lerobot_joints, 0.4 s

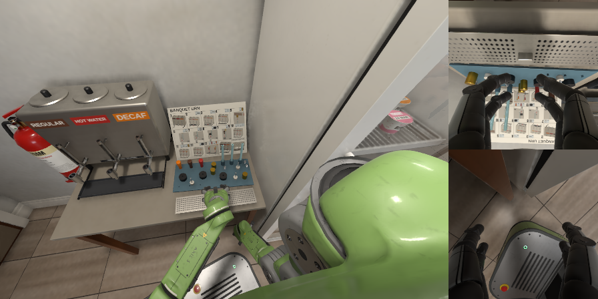R joints 0 -20 19 43 154 51 -31, 224 -235 443, -3 -15 -99, -89 -45 9, 126, tips 18 -74 147, 18 74 147, -18 74 147, -18 -74 147. L joints -59 -34 64 71 -4 -83 -23, 407 -137 843, 63 -21 -74, 31 95 -1, 42, tips 18 29 146, 18 -29 147, -18 -29 147, -18 29 146. Torso joints 685. Base. Head -26 50. Camera 100 -34 1527, 58 -28 -77, -43 -90 0
{"right_j1.pos": -0.1, "right_j2.pos": -19.8, "right_j3.pos": 18.6, "right_j4.pos": 42.6, "right_j5.pos": 154.2, "right_j6.pos": 51.0, "right_j7.pos": -31.3, "right_grip.pos": 100, "right_thumb_x.pos": 18.4, "right_thumb_y.pos": -73.9, "right_thumb_z.pos": 146.6, "right_index_x.pos": 18.4, "right_index_y.pos": 73.8, "right_index_z.pos": 146.7, "right_middle_x.pos": -18.4, "right_middle_y.pos": 73.8, "right_middle_z.pos": 146.7, "right_ring_x.pos": -18.4, "right_ring_y.pos": -73.7, "right_ring_z.pos": 146.7, "left_j1.pos": -59.2, "left_j2.pos": -34.1, "left_j3.pos": 64.2, "left_j4.pos": 71.5, "left_j5.pos": -4.0, "left_j6.pos": -82.5, "left_j7.pos": -22.8, "left_grip.pos": 33, "left_thumb_x.pos": 18.4, "left_thumb_y.pos": 28.9, "left_thumb_z.pos": 146.5, "left_index_x.pos": 18.4, "left_index_y.pos": -28.7, "left_index_z.pos": 146.7, "left_middle_x.pos": -18.4, "left_middle_y.pos": -28.9, "left_middle_z.pos": 146.8, "left_ring_x.pos": -18.4, "left_ring_y.pos": 29.1, "left_ring_z.pos": 146.4, "t1.pos": 684.8, "forward.pos": 0.0, "left.pos": 0.0, "turn_left.pos": 0.0, "pan.pos": -25.6, "tilt.pos": 50.2}

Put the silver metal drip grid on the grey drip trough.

{"right_j1.pos": -0.1, "right_j2.pos": -19.8, "right_j3.pos": 18.6, "right_j4.pos": 42.6, "right_j5.pos": 154.2, "right_j6.pos": 51.0, "right_j7.pos": -31.3, "right_grip.pos": 100, "right_thumb_x.pos": 18.4, "right_thumb_y.pos": -73.8, "right_thumb_z.pos": 146.7, "right_index_x.pos": 18.4, "right_index_y.pos": 73.6, "right_index_z.pos": 146.7, "right_middle_x.pos": -18.4, "right_middle_y.pos": 73.6, "right_middle_z.pos": 146.7, "right_ring_x.pos": -18.4, "right_ring_y.pos": -73.6, "right_ring_z.pos": 146.7, "left_j1.pos": -59.3, "left_j2.pos": -34.3, "left_j3.pos": 63.4, "left_j4.pos": 71.3, "left_j5.pos": -4.7, "left_j6.pos": -81.4, "left_j7.pos": -22.6, "left_grip.pos": 33, "left_thumb_x.pos": 18.4, "left_thumb_y.pos": 29.3, "left_thumb_z.pos": 146.2, "left_index_x.pos": 18.4, "left_index_y.pos": -29.5, "left_index_z.pos": 146.8, "left_middle_x.pos": -18.4, "left_middle_y.pos": -29.3, "left_middle_z.pos": 146.8, "left_ring_x.pos": -18.4, "left_ring_y.pos": 29.2, "left_ring_z.pos": 146.2, "t1.pos": 684.7, "forward.pos": 0.0, "left.pos": -0.1, "turn_left.pos": 0.0, "pan.pos": -25.6, "tilt.pos": 50.2}
